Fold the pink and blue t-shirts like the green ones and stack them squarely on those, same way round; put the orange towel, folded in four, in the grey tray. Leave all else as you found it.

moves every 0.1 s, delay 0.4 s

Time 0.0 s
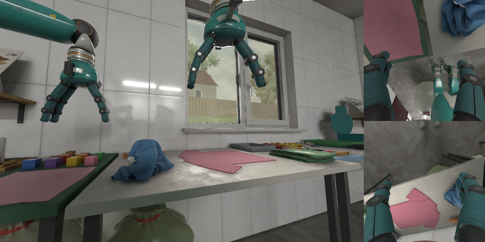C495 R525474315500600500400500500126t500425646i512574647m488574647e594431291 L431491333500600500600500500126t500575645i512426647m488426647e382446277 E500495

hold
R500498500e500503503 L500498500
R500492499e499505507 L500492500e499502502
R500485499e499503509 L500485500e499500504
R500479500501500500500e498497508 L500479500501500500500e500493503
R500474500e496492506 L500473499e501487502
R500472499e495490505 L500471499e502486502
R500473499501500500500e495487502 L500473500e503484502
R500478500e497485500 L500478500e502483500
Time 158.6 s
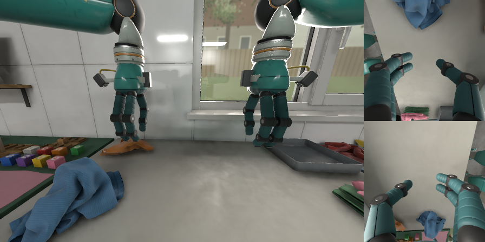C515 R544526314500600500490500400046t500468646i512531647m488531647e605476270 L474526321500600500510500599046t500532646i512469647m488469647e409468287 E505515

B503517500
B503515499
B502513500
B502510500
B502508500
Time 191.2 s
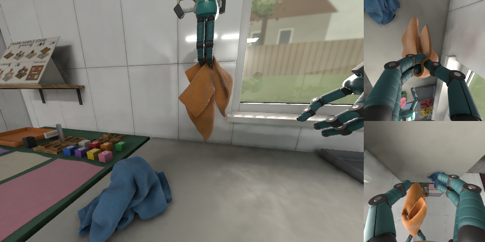C515 R579520318440577523474509404052t500465646i512534647m488534647e619501234 L519481347507597525525474593000t500506642i512495644m488491645e451447301 E515515

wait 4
R498500500501501502500t500501500
R494501499502502504500i500499500m500499500
R489502498503503506500t500505499i500496499m500496499
R484502498505504509500t500502500i500498500m500498500
R480503498506505512500t500504499i500497499m500497499
R478503497507506513500t500501500i500500501m500499500
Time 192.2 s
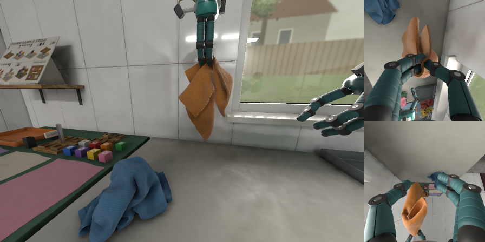C515 R578520318439575525473509404051t500465646i512534647m488534647e619502233 L519481347507597525525474593000t500506642i512495644m488491645e451447301 E515515

R477503497507506514500t500500501i500499500
R477503497507506514500t500499500i500501500
R477503497508506514500t500501500i500499500m500499500
R477503498508506514500t500501500m500500501
R477504498507506514500t500504500i500497500m500498500
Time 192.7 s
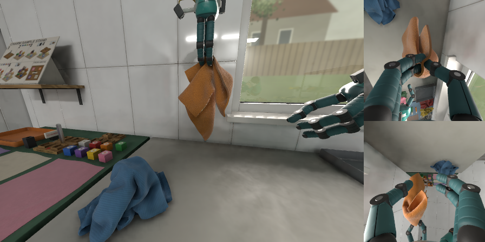C515 R567521317428557539461513409045t500469645i512531647m488531646e618514225 L519481347507597525525474593000t500506642i512495644m488491645e451447301 E515515

R477503498507506514500t500501500
R476503499508506515500t500504499i500497499m500497499
R476502501508506514500t500501500i500499500m500499500
R476500504507506514500t500499500i500499500m500499500
R474499507507506514500t500499500i500501500m500501500e471524493
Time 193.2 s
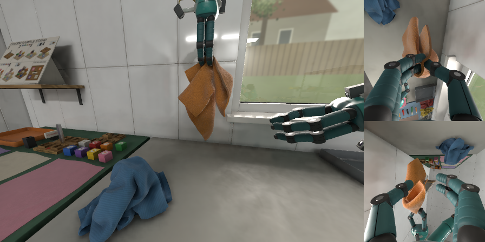C515 R555523316422534552449513415042t500471646i512529647m488530647e610530216 L519481347507597525525474593000t500506642i512495644m488491645e451447301 E515515

R472499509507507514500i500499500m500499500e467523496
R472498510508507514500i500501500m500501500e462523498
R472498511508506514500t500503500i500498500m500497500
R474498511507506513500t500501500m500498500
R476498511506506512500t500503500i500497500m500497500
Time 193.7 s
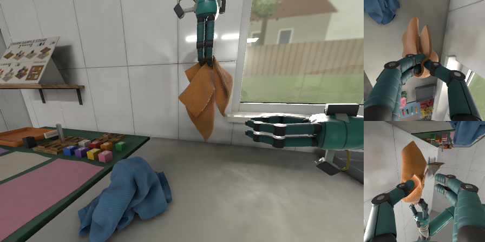C515 R541522319423505564437510423040t500472645i512528646m488528646e594545211 L519481347507597525525474593000t500506642i512495644m488491645e451447301 E515515

R479499509505505511500t500499500i500501500m500501500
R485499506504503508500t500499500i500500501m500500501
R491499504502502504500
R496499502501501502500m500499500
hold
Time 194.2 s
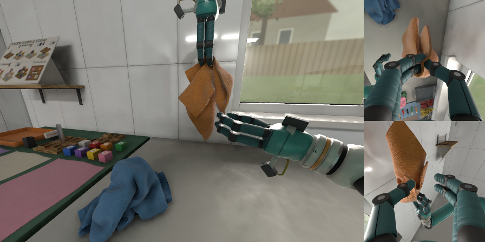C515 R526520325434476571427502432035t500474645i512526646m488526646e571554212 L519481347507597525525474593000t500506642i512495644m488491645e451447301 E515515

hold
hold
hold
hold
hold
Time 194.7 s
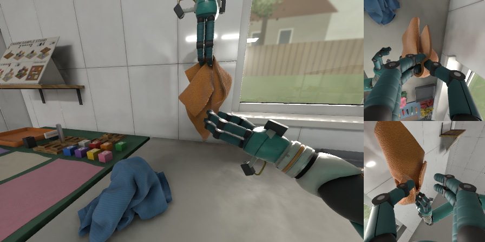C515 R523520326436472572425500434037t500473645i512526647m488526647e566555212 L519481347507597525525474593000t500506642i512495644m488491645e451447301 E515515

hold
hold
hold
R499500501
R498500502i500498499
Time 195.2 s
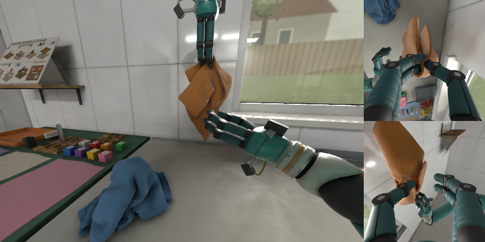C515 R523520326436472572425500434036t500473645i512526647m488526647e566555212 L519481347507597525525474593000t500506642i512495644m488491645e451447301 E515515

R496498505t500501500i500499499
R494497507t500500501i500499500
R492497508t500503499i500497499m500497499
R491497509t500500501i500501500m500499500
R491496510t500501500i500501500
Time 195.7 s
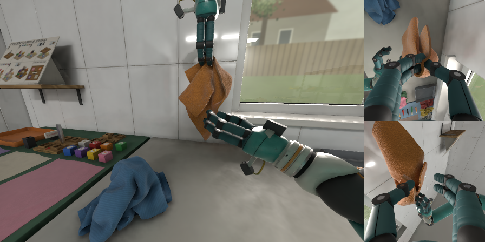C515 R522519328436472572425500434036t500473645i512525646m488526647e566555213 L519481347507597525525474593000t500506642i512495644m488491645e451447301 E515515

R491496510i500501500
R491497510
R491497510i500499500
R492497509
R493497508t500501500i500501500
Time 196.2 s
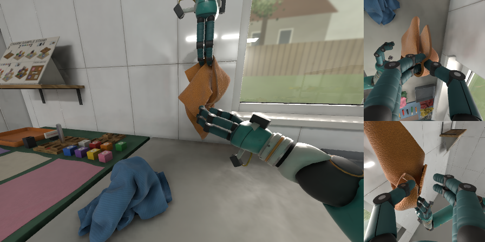C515 R518518332436472572425500434034t500474646i512525646m488525647e564553219 L519481347507597525525474593000t500506642i512495644m488491645e451447301 E515515

R495498506t500504499i500498500m500497499
R497499504t500501500i500499500m500499500
hold
hold
hold
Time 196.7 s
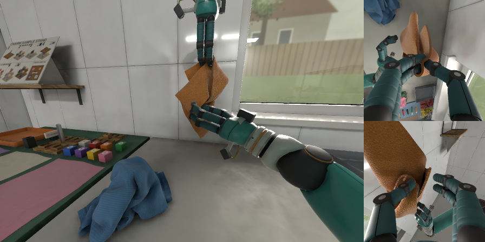C515 R514516337436472572425500434031t500476645i512524646m488524646e561551223 L519481347507597525525474593000t500506642i512495644m488491645e451447301 E515515

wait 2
Rt500502500i500498500m500498500
Rt500505498i500497499m500496499
Rt500511497i500493498m500492498
Rt500513496i500491498m500490497
Rt500511496i500491498m500491497
Rt500509497i500491498m500492498
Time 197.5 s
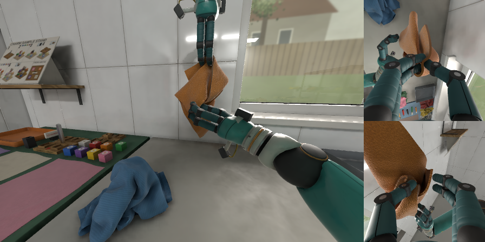C515 R514516337436472572425500434028t500477645i512522646m488522646e561551224 L519481347507597525525474593000t500506642i512495644m488491645e451447301 E515515

Rm500494499
Rt500503500m500496500
Rt500504500i500496500m500496500
hold
Rt500507498i500494499m500494498
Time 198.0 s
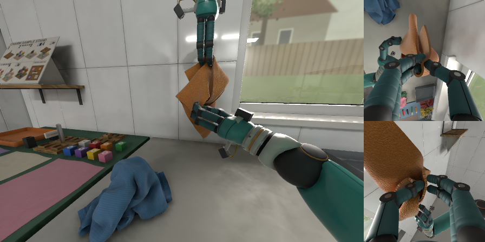C515 R514516337436472572425500434000t500493640i512510643m488510643e561551224 L519481347507597525525474593000t500506642i512495644m488491645e451447301 E515515

Rt500515493i500487495m500487495
Rt500516492i500486494m500486494
Rt500516491i500486494m500485494
hold
Rt500516491
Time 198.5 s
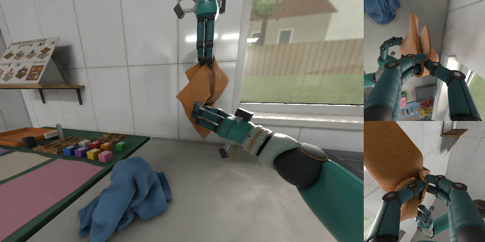C515 R514516337436472572425500434000t500495641i512507644m488508644e561551224 L519481347507597525525474593000t500506642i512495644m488491645e451447301 E515515

Ri500486494m500485493
hold
Rm500484493
hold
Rt500517490
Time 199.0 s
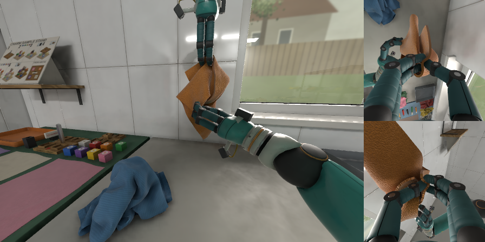C515 R514516337436472572425500434000t500496642i512506644m488508644e561551224 L519481347507597525525474593000t500506642i512495644m488491645e451447301 E515515

Ri500486493
hold
hold
hold
hold
hold
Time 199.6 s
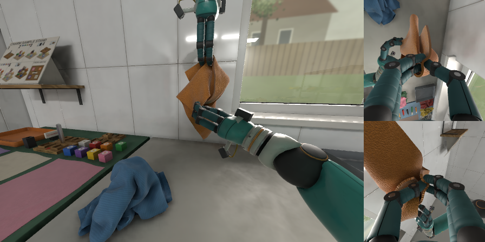C515 R514516337436472572425500434000t500495642i512506644m488507645e561551224 L519481347507597525525474593000t500506642i512495644m488491645e451447301 E515515

hold
R502500498499500499500
R505499496498500498500
R509498494495499495500
R513497491493498492500e543491500
R517495489492498491500e547487500
R519494488491497491500
R519492488491497491500
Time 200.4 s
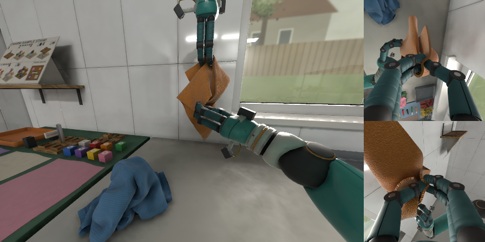C515 R516516336435477572426500433000t500495642i512506644m488507645e567551223 L519481347507597525525474593000t500506642i512495644m488491645e451447301 E515515

R519491488491498491500
R519490489491498491500
R519488491492498491500
R519487492492498492500
R518485492492498492500
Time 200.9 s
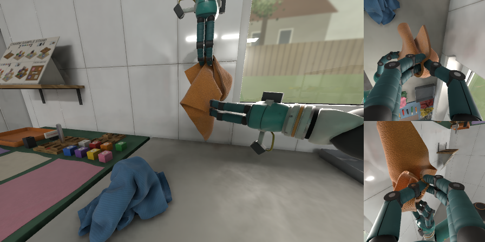C515 R527513329430503572428502430000t500496642i512506644m488507645e588543223 L519481347507597525525474593000t500506642i512495644m488491645e451447301 E515515

R517484493492498492500
R516483494492498492500
R515482496492497491500
R514481497492497491500
R514481498491498491500e513469517
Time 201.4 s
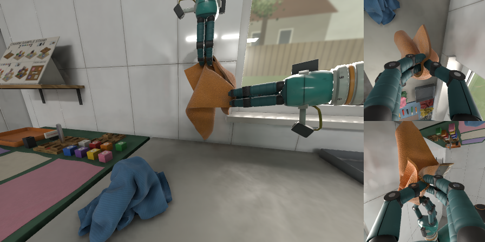C515 R536506325430522568431502428000t500496642i512505644m488507645e602532226 L519481347507597525525474593000t500506642i512495644m488491645e451447301 E515515

R513480498491498490500e511468518
R511481499491498490500
R509484500492498492500
R506488500495499494500m500484492
R504492500497499496500
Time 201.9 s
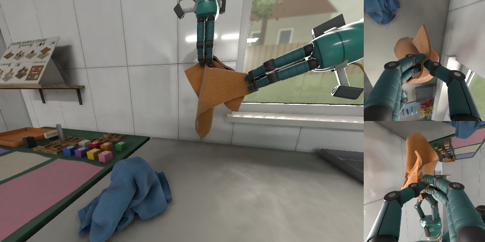C515 R545495323434546559434502425000t500496642i512505644m488507645e611516235 L519481347507597525525474593000t500506642i512495644m488491645e451447301 E515515

hold
R501499500
hold
hold
hold
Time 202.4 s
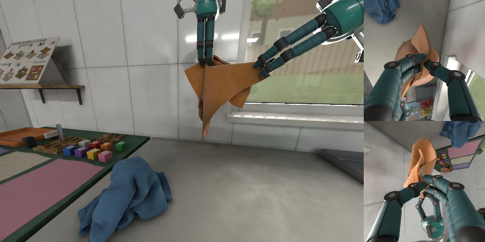C515 R547491323437555554436501423000t500496642i512505644m488507645e613505240 L519481347507597525525474593000t500506642i512495644m488491645e451447301 E515515

hold
hold
hold
hold
hold
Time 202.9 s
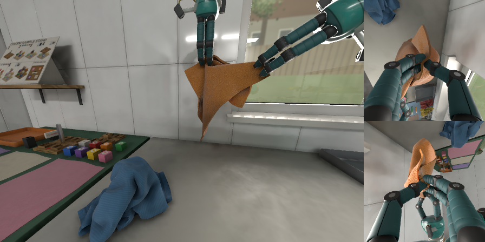C515 R547491323437555554436502423000t500496642i512505644m488507645e613505240 L519481347507597525525474593000t500506642i512495644m488491645e451447301 E515515

hold
hold
hold
hold
hold
